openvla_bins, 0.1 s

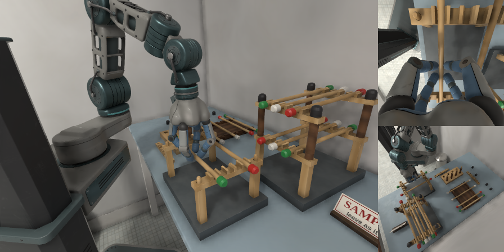R 10 74 543, 9 93 37, 94 4 -35, 24, tips 0 -21 156, 22 0 156, 0 22 157, -21 0 157. Base. Camera 431, -10 -92 -37

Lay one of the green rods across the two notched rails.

127 121 126 128 128 128 70 128 128 128 128 128 128 128 128 128 128 128 128 128 128 128
